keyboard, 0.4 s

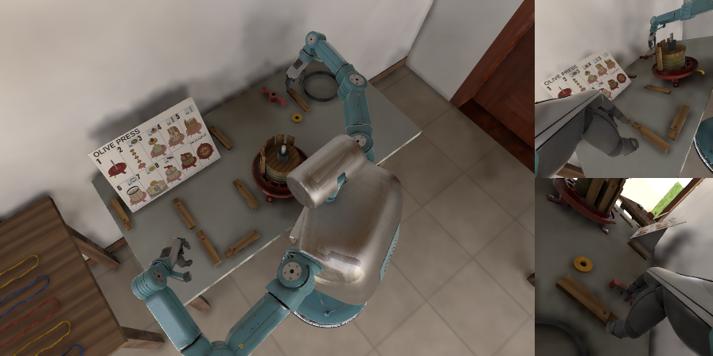R 137 1300 1096, 0 100 0, -82 0 -57, 30, tips 15 16 125, 15 78 125, 6 43 74. L -240 1160 285, 34 94 7, 20 0 -98, 19, tips 15 -23 125, 15 -70 126, 7 -43 74. Base. Camera 2107, 1 90 43, 100 -1 0

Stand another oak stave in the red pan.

R> a1 f8 x2 thumb 0 3 0 index 0 -1 0
